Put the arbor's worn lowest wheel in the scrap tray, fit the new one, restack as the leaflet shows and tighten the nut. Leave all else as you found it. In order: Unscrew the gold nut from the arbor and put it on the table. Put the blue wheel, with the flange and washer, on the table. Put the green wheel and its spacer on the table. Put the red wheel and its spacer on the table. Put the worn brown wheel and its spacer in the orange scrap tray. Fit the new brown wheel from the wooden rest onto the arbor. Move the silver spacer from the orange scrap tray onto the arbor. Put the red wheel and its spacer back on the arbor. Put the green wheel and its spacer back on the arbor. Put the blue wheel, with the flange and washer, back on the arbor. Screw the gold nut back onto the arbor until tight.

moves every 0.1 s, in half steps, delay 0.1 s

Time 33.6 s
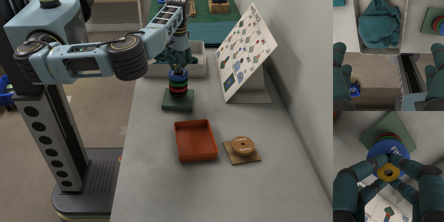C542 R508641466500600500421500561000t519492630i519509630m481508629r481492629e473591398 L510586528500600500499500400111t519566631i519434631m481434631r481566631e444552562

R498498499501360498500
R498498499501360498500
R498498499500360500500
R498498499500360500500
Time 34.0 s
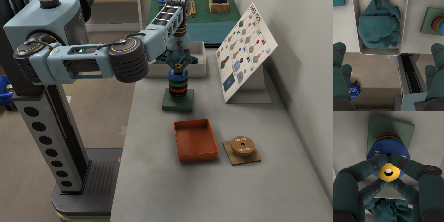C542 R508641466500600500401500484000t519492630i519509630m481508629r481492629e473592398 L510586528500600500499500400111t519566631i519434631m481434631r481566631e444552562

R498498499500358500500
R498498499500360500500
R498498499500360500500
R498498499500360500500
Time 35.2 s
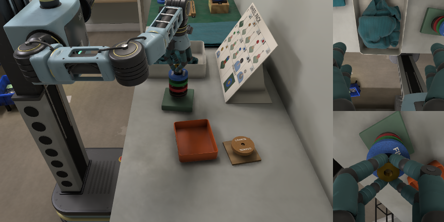C542 R508640466500600500588500453001t519492630i519509630m481508630r481492630e474595398 L510586528500600500499500400111t519566631i519434631m481434631r481566631e444552562

R498498499500360500500t499502499i500495498m500496499r500505498
R498498499500360500500t499501499i500496498m500498499r500503499
R498498499500360500500t499501500i500497499m500499500
R498500499500366500500t499500500i500498499r500502500
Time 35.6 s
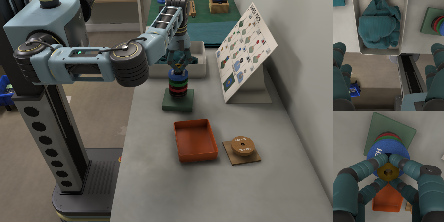C542 R508640466500600500594500533001t519491630i519509631m481508630r481491630e474595398 L510586528500600500499500400111t519566631i519434631m481434631r481566631e444552562

R498500499500406500500m500499500
R498500499500450500500r500501500
Ri500498500m500499500
Ri500499500m500500499
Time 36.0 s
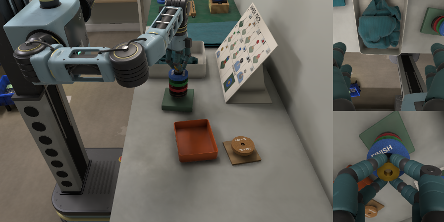C542 R508640466500600500559500581002t519491631i519509631m481509630r481491631e474596398 L510586528500600500499500400111t519566631i519434631m481434631r481566631e444552562

Rm500501500
hold
Rt500499500i500500499r500500499
Rt500496500i500503500m500504501r500496500
R498500499500524500500t499492500i500507500m500508501r500493500
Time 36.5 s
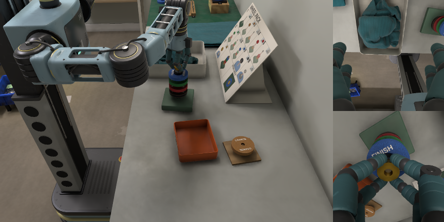C542 R508640466500600500557500582003t519491631i519510631m481509630r481491630e474596398 L510586528500600500499500400111t519566631i519434631m481434631r481566631e444552562

R498500499500568500500t499492501i500508501m500509501r500492501
R497498498500610500500t499493500i500507500m500508500r500493500
R497498498500632500500t500497500m500504500r500495500
R496498499500638500500i500502500m500501500r500498500
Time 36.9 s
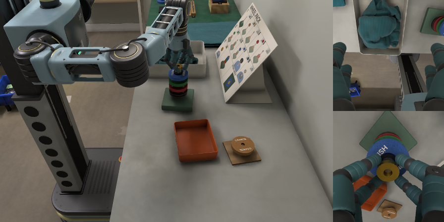C542 R508640466500600500586500552019t518482631i519518631m481518631r481483631e474596398 L510586528500600500499500400111t519566631i519434631m481434631r481566631e444552562

R498498499500640500500e500492503
R498500499500640500500
R498500499500640500500i500499500
R497500498501640498500
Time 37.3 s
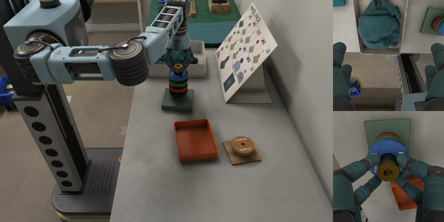C542 R508640466500600500596500472021t518481631i519519631m481518631r481481631e474595398 L510586528500600500499500400111t519566631i519434631m481434631r481566631e444551562

R497498498501640498500
R497498498500640500500
R497498500500640500500
R497498500500640500500
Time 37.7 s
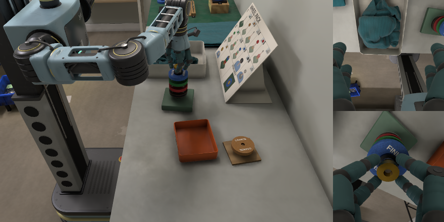C542 R508640466500600500545500411020t519481631i519518631m481518631r481482631e473594398 L510586528500600500499500400111t519566631i519434631m481434631r481566631e444551562

R497500500500640500500
R498500499500640500500
R498500499500640500500
R498498499500640500500
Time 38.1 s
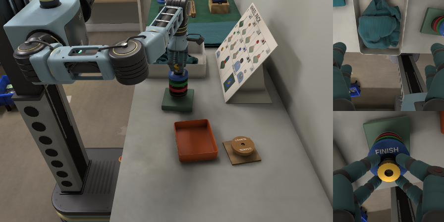C542 R508640466500600500465500406020t519481631i519518631m481518631r481482631e473594398 L510586528500600500499500400111t519566631i519434631m481434631r481566631e444551562

R497498498500640500500e500490503
R497498498500640500500
R498498499500640500500
R498500499500640500500
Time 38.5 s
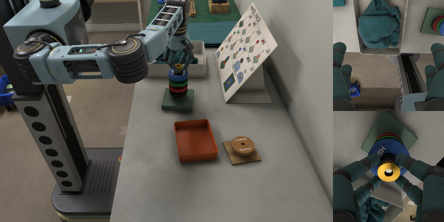C542 R508640466500600500407500463020t519481631i519518631m481518631r481482631e473592398 L510586528500600500499500400111t519566631i519434631m481434631r481566631e444551562

R498500499500640500500
R498498499500640500500
R498498499500640500500
R497498500500640500500
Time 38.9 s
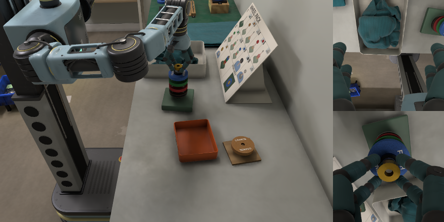C542 R508640466500600500410500543020t519481631i519518631m481518631r481482631e473591398 L510586528500600500499500400111t519566631i519434631m481434631r481566631e444551562

R496500499500640500500
R497500498500640500500
R497500498500640500500
R498498499500616500500
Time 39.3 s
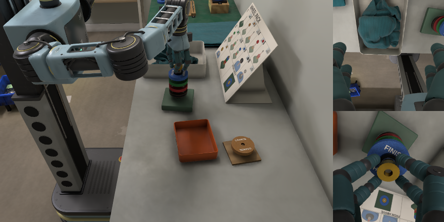C542 R508640466500600500471500596020t519481631i519518631m481518631r481482631e473590398 L510586528500600500499500400111t519566631i519434631m481434631r481566631e444551562

R498498499500572500500
hold
hold
hold
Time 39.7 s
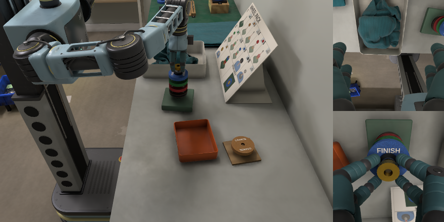C542 R508640466500600499512501599020t519481631i519518631m481518631r481482631e473590398 L510586528500600500499500400111t519566631i519434631m481434631r481566631e444551562

hold
Rt500504500i500495500m500495500r500505500
hold
Rt500504500i500495500m500495500
R498498499501492498500t500504500i500495500m500495500r500505500
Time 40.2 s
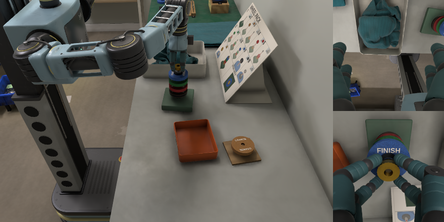C542 R508640466500600499512501599013t518485631i519514631m481514631r481485631e473590398 L510586528500600500499500400111t519566631i519434631m481434631r481566631e444551562

R498498499500454500500t500504500i500499500r500504500
R497498498500410500500t500501500i500497499m500497499r500502499
R497500498500376500500t500503498i500491496m500494497r500506497
R498500499500364500500t500506497i500486494m500489495r500511495
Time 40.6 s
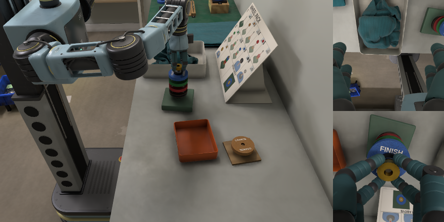C542 R508640466500600500481500598009t519488631i519513631m481511631r481488631e473590398 L510586528500600500499500400111t519566631i519434631m481434631r481566631e444551562

R498500499500360500500t500507497i500487494m500488495r500512495
R498498499500360500500t500507498i500487495m500488495r500511496
R498498499500360500500
R498498499500360500500
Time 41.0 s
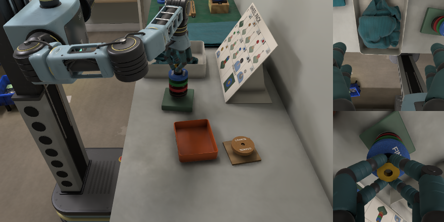C542 R508640466500600500415500553002t519491629i519509630m481507629r481492629e473592398 L510586528500600500499500400111t519566631i519434631m481434631r481566631e444551562

R498498499500360500500
R498498499500360500500
R498498499500360500500
R498498499500358500500
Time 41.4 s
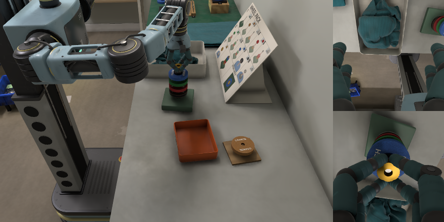C542 R507640466500600500404500473001t519492629i519509630m481507630r481492629e473593398 L510586528500600500499500400111t519566631i519434631m481434631r481566631e444551562

R498498499500358500500
R498498499501360498500
R498498499501360498500
R498498499500360500500
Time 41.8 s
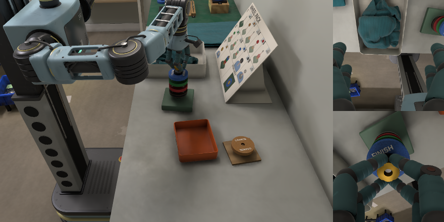C542 R507640466500600500455500411001t519492629i519509630m481507630r481492629e473594398 L510586528500600500499500400111t519566631i519434631m481434631r481566631e444551562

R498498499500360500500
R500498500500360500500
R498498499500360500500
R498498499500360500500
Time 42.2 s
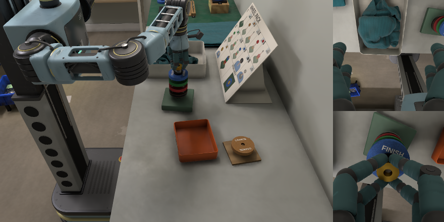C542 R508640466500600500535500406000t519492629i519508630m481507629r481492630e474594398 L510586528500600500499500400111t519566631i519434631m481434631r481566631e444551562

R497498500500360500500
R497498500500358500500
R497498500500358500500
R497498500500360500500
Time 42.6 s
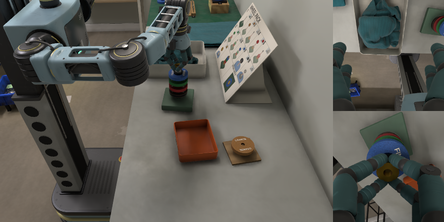C542 R508640466500600500593500463000t519492629i519508630m481507629r481492630e474595398 L510586528500600500499500400111t519566631i519434631m481434631r481566631e444551562

R497498500500360500500
R498498499500360500500
R497496498500360500500
R497494498500368500500
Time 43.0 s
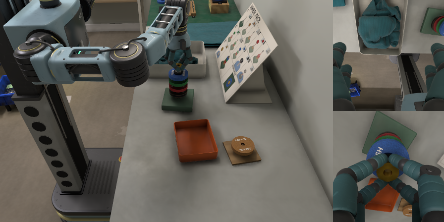C542 R508640466500600500590500543000t519491629i519508630m481507629r481492630e474595398 L510586528500600500499500400111t519566631i519434631m481434631r481566631e444551562

R498494499500406500500
R498496499499450502500
hold
R498498499500496500500i500491496m500492497r500508497
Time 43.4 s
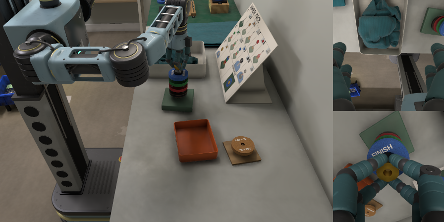C542 R508639466500600500557500582000t519491630i519508630m481507629r481492630e474596398 L510586528500600500499500400111t519566631i519434631m481434631r481566631e444551562

Rt499503499i500493497m500494498r500506498
hold
R496490499r500507497
R496474499
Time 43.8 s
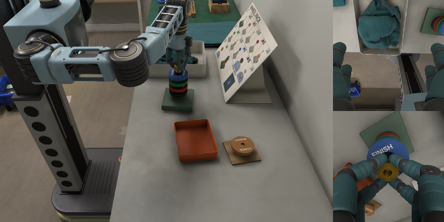C542 R508639466500600500557500582001t519491630i519508630m481507630r481491630e474595398 L510586528500600500499500400111t519566631i519434631m481434631r481566631e444551562

R495464494500502500500
R491464485500504500500
R483482467500508500500
R472508445500512500500
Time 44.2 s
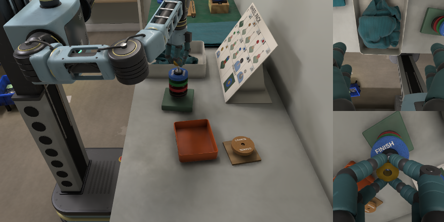C542 R507634465500600500558500582001t519491630i519508630m481507630r481491630e473593398 L510586528500600500499500400111t519566631i519434631m481434631r481566631e444551562

R463538426500516500500t499504498i500491496m500492496r500509496
R458562414500520500500t499505498e468530410
R454580412499522502500e463536411
R456592413499522502500i500490496m500491496r500510496e454538412
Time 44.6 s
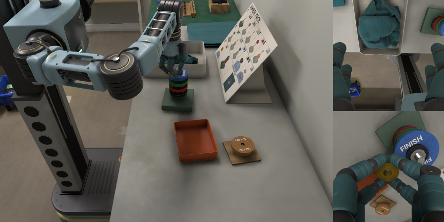C542 R501641453501600500565499576000t519491630i519508630m481507630r481492630e470596386 L510586528500600500499500400111t519566631i519434631m481434631r481566631e444551562

R457598419499520502500t499505498i500489495r500511495
R460604421499518502500
R462608428500516503500
R464612435500514503500r500510496
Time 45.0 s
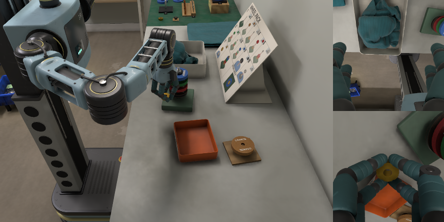C542 R495658439501600500574500567000t519491630i519508630m481506630r481492630e462603372 L510586528500600500499500400111t519566631i519434631m481434631r481566631e444551562

R472608448500512500500
R480596464500508500500
R489574481
R493552492500502500500i500491496m500492496r500509496
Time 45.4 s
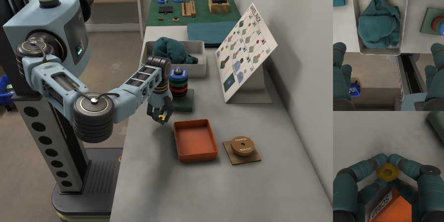C542 R490676431500600500578500562000t519491630i519508630m481507630r481492630e455610364 L510586528500600500499500400111t519566631i519434631m481434631r481566631e444551562

R496530499
R497514500t499504498
Rt499503499i500493497m500494497r500507497
Rt499502500i500495498m500496498r500505498
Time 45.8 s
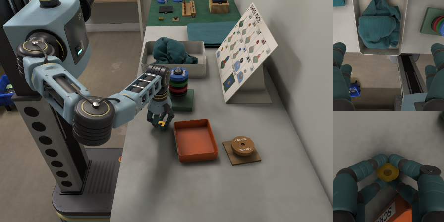C542 R490681430500600500579500562000t519491630i519508630m481507630r481492630e454613364 L510586528500600500499500400111t519566631i519434631m481434631r481566631e444551562

Ri500494498m500495498r500506498
Rt499503499
Rm500495498
Rt499500500i500498499m500499499r500502499
Rt499494500i500505500m500506500r500495500
Rt499490501i500510501m500511501r500490501
Rt499490501i500511500m500512501r500489501
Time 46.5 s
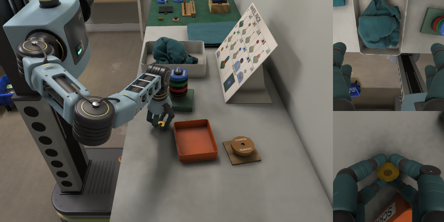C542 R490681430500600500579500562003t519490630i519509631m481508630r481491630e454613364 L510586528500600500499500400111t519566631i519434631m481434631r481566631e444551562

Rt500492501i500510500m500511501r500490501
Rt500497500i500508500m500505500r500492500
Rt501500500i500503500m500502500
Rt500501500i500499500r500496500
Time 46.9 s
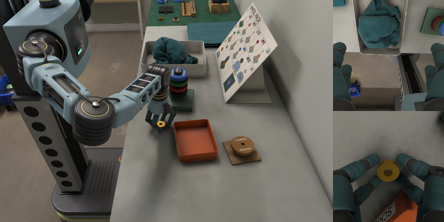C542 R490681430500600500579500562024t518480631i519520631m481520631r481480631e454613364 L510586528500600500499500400111t519566631i519434631m481434631r481566631e444551562

Rt500503499i500496499m500496499r500504499
Rt500505498i500491497m500491497r500511497
Rt500508497i500487496m500487496r500516496
Rt500507498m500489496r500513496
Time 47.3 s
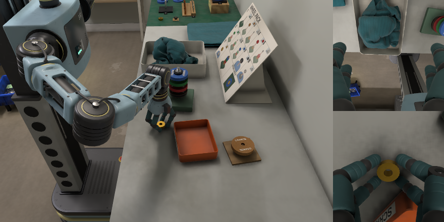C542 R490681430500600500579500562017t519483630i519516629m481516630r481483630e454613364 L510586528500600500499500400111t519566631i519434631m481434631r481566631e444551562

Rt500496502i500505502m500506502r500495502
Rt500493503i500509504m500510504r500490504
Rt500492503i500511504m500512504r500489504
Rt500496501i500506502m500506502r500494502
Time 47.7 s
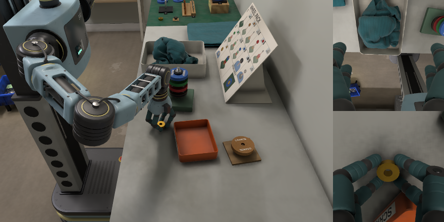C542 R490681430500600500579500562018t519482631i519517631m481517631r481483631e454613364 L510586528500600500499500400111t519566631i519434631m481434631r481566631e444551562

R498488499t500486500i500513500m500512500r500486500
R498468499t500472499i500527499m500522500r500472499
R502440507503512502500t500470499i500531499m500528500r500469499
R510418520508532506500t500481499i500522499r500479499
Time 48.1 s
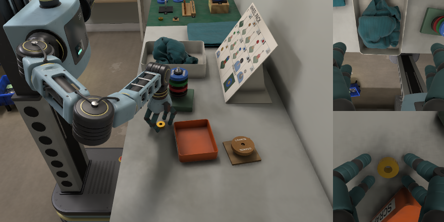C542 R490678430500600500579500562055t519463632i519534632m481532632r481465632e454612364 L510586528500600500499500400111t519566631i519434631m481434631r481566631e444551562

R520406536515554509500i500510499m500513499
R528404549524574511500t500499500r500498500
R534406554530588510500e514476511
R533412556532594507500
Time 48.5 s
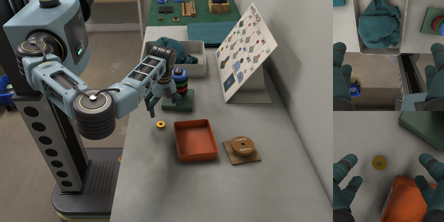C542 R494663436497599511594500533083t519450631i519549631m481549631r481450631e456608365 L510586528500600500499500400111t519566631i519434631m481434631r481566631e444551562

R533418553534594501500
R531424552534594496500
R528430549535594491500
R525434550533594487500
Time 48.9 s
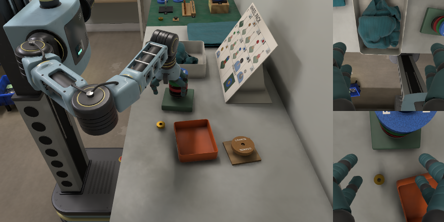C542 R500649446507595529597499478083t519450631i519549631m481550631r481451631e456605365 L510586528500600500499500400111t519566631i519434631m481434631r481566631e444551562

R523440548531596483500
R522444547529596479500
R519450547527596475500
R517456551524594473500
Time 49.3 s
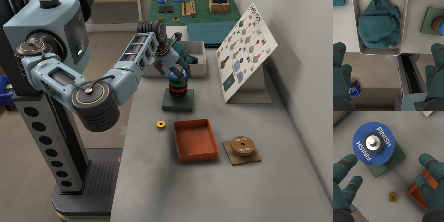C542 R505639454535588533570499429083t519450631i519550631m481550631r481451631e457603366 L510586528500600500499500400111t519566631i519434631m481434631r481566631e444551562

R514462551519592469500
R513472553513590467500e564480600
R509480547508580470500
R506490538504564475500
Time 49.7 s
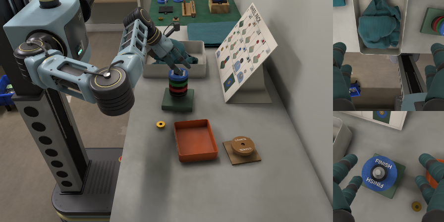C542 R509633462562577515523500403083t519450631i519550631m481550631r481451631e465600376 L510586528500600500499500400111t519566631i519434631m481434631r481566631e444551562

R502496524502544484500
R500500510500524490500
R499498502
hold
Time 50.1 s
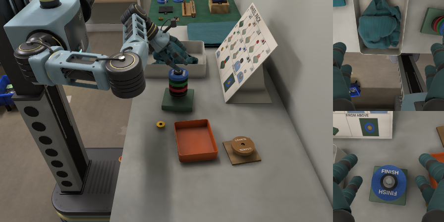C542 R510632466571571499498500400083t519450631i519550631m481550631r481451631e472599390 L510586528500600500499500400111t519566631i519434631m481434631r481566631e444552562

hold
hold
R496514499
R496528499
R497546498
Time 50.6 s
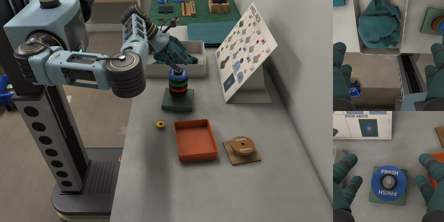C542 R510632466571571499498500400083t519450631i519550631m481550631r481451631e472599391 L510586528500600500499500400111t519566631i519434631m481434631r481566631e444552562

R497556498
R498552499
R498540499
R498524499
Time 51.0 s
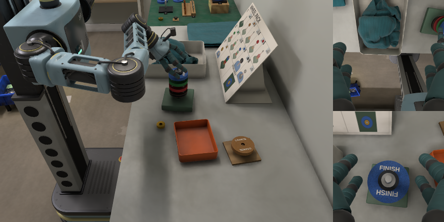C542 R509641466571571498498500400083t519450631i519550631m481550631r481451631e472603391 L510586528500600500499500400111t519566631i519434631m481434631r481566631e444552562

hold
hold
hold
hold
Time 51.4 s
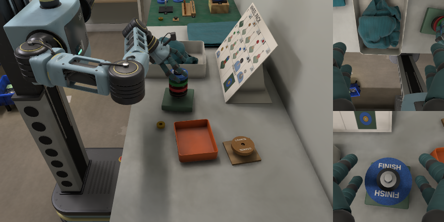C542 R509644466571571499498500400083t519450631i519550631m481550631r481451631e472604390 L510586528500600500499500400111t519566631i519434631m481434631r481566631e444552562

Rm500484500r500515500
Rr500517500
Rm500487501r500513501
Rm500490502r500511502
hold
